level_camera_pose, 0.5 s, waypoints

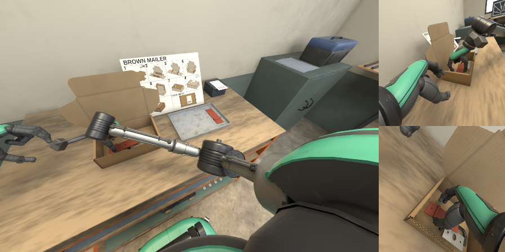R -292 454 303, 0 100 0, -59 0 81, 48, tips 15 14 125, 24 76 125, 7 79 126, -10 42 57, -22 41 52. L -444 363 214, 54 83 11, -35 34 -88, 48, tips 15 -15 124, 24 -78 125, 6 -78 125, -9 -40 66, -21 -39 59. Base. Head -28 40. Camera 504, 5 73 68, 100 -6 0
R427614326500600500441500581048t500500500i500500500m500500500r500500500l500500500 L389591304554583511465534412048t500500500i500500500m500500500r500500500l500500500 B500500500 E500500

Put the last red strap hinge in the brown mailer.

R445597332500600500427501568058t500496500i500507500m500505500r500498508l501498507 L389591304554584511465534412048i500499500 E501500
